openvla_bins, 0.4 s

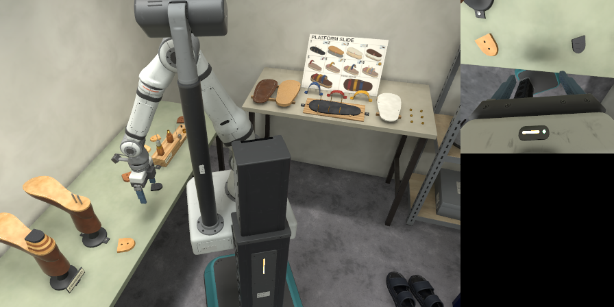R -305 135 1242, 6 75 66, 15 -66 74, 92. Base. Camera 1037, -5 -75 -66

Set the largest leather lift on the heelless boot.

96 195 105 126 107 109 213 128 128 128
